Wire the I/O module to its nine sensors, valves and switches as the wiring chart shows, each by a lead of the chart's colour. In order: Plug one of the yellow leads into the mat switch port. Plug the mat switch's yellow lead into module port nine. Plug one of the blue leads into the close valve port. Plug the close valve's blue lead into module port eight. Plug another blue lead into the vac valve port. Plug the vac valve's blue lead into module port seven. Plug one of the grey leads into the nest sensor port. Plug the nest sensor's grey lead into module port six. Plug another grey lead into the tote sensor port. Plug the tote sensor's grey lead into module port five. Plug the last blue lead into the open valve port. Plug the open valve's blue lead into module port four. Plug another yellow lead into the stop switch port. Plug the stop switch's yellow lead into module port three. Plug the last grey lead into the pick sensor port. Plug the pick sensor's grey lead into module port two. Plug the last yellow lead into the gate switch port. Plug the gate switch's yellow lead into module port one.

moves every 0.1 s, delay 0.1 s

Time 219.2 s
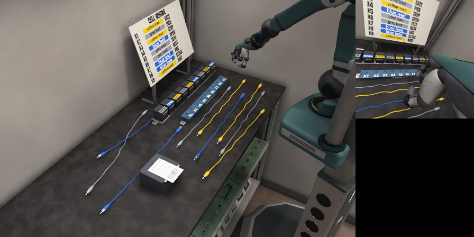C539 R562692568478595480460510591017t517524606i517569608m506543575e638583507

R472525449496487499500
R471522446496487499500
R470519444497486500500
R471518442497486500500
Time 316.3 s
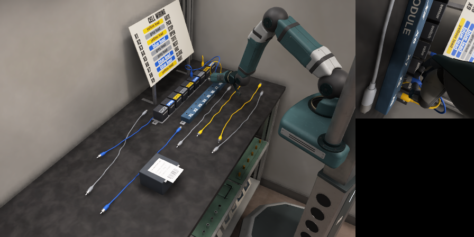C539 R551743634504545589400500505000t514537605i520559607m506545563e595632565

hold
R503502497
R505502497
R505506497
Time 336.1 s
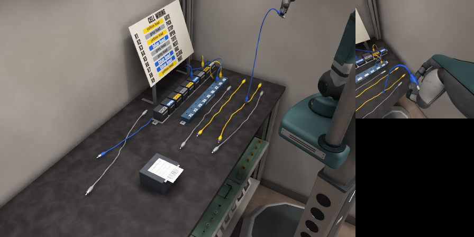C539 R606646600469593480523528593001t518534606i519557607m506545563e644583498

R464536538509502507500
R465536536509502507500
R466536536509503508500
R466537536510504509500
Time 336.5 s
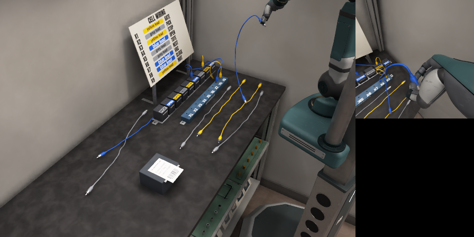C539 R592659614460591490523520595001t518534606i519557607m506545563e640583509

R467538536510504510500
R468539536510505511500
R469540536510505512500
R470540536510505512500
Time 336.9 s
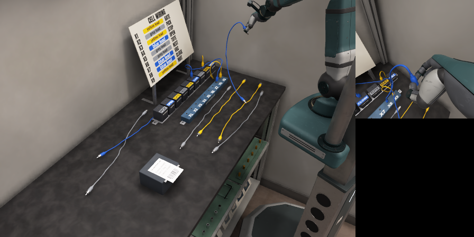C539 R576678632446584506527511596001t518534606i519557607m506545563e630588530

R470540535510505513500
R471541535509505513500
R471541536509505513500
R470542537509504514500
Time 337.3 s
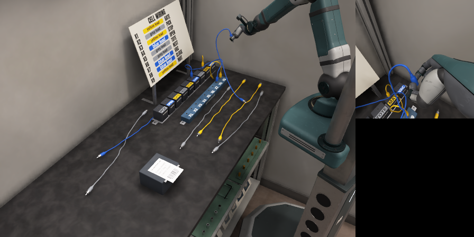C539 R564693645434573518531505595001t518534606i519557607m506545563e622596545

R471542536509504514500
R472541535508504514500
R473540533507503513500
R477538529506502511500
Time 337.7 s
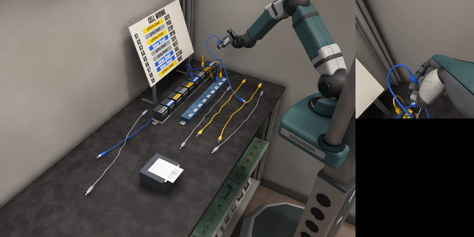C539 R549711662422555529536501593001t518534606i519557607m506545563e609621566

R481535524505502509500
R486531517504501506500
R490529512502500504500
R492527508
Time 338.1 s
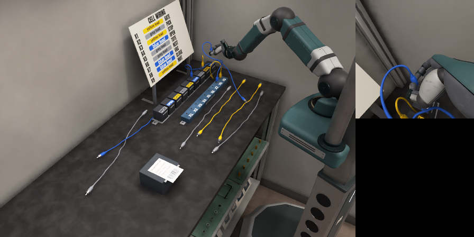C539 R542725670417546532537500593001t518534606i519557607m506545563e604639574

R493525506
R496515504
hold
hold
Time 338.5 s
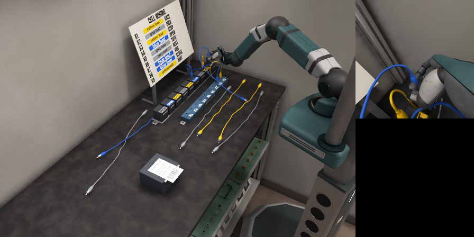C539 R539732672417545532536500593001t518534606i519557607m506545563e602646575

hold
R501500500
hold
hold
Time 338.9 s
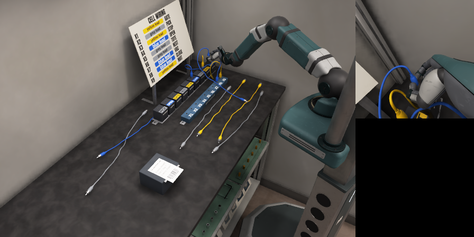C539 R540732672417545532536500593001t518534606i519557607m506545563e603646575

hold
hold
hold
hold
